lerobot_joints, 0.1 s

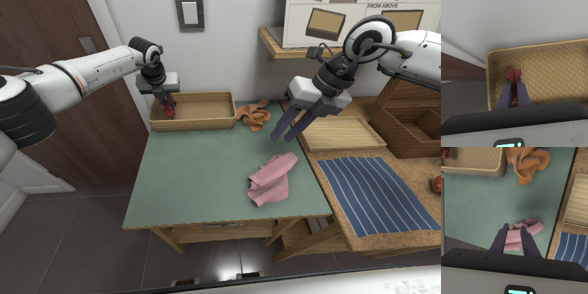R joints 93 58 -85 108 -81 81 -129, 459 -210 931, 9 26 -96, 0 -97 -26, 35. L joints 89 10 -97 39 -96 66 -147, 726 150 861, 37 0 -93, 1 -100 0, 13. Torso joints 312. Base. Head -5 50. Camera 147 -7 1276, 64 -6 -77, -9 -100 0
{"right_j1.pos": 92.9, "right_j2.pos": 57.9, "right_j3.pos": -85.5, "right_j4.pos": 108.2, "right_j5.pos": -80.8, "right_j6.pos": 81.5, "right_j7.pos": -128.8, "right_grip.pos": 27, "left_j1.pos": 89.0, "left_j2.pos": 10.2, "left_j3.pos": -97.5, "left_j4.pos": 39.3, "left_j5.pos": -96.2, "left_j6.pos": 65.6, "left_j7.pos": -147.4, "left_grip.pos": 10, "t1.pos": 311.5, "forward.pos": 0.0, "left.pos": 0.0, "turn_left.pos": 0.0, "pan.pos": -5.1, "tilt.pos": 50.1}

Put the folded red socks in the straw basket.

{"right_j1.pos": 92.9, "right_j2.pos": 57.9, "right_j3.pos": -85.5, "right_j4.pos": 108.2, "right_j5.pos": -80.8, "right_j6.pos": 81.4, "right_j7.pos": -128.8, "right_grip.pos": 27, "left_j1.pos": 86.4, "left_j2.pos": 9.5, "left_j3.pos": -97.8, "left_j4.pos": 37.4, "left_j5.pos": -96.7, "left_j6.pos": 62.8, "left_j7.pos": -148.6, "left_grip.pos": 6, "t1.pos": 311.5, "forward.pos": 0.0, "left.pos": 0.0, "turn_left.pos": 0.0, "pan.pos": -5.0, "tilt.pos": 50.0}
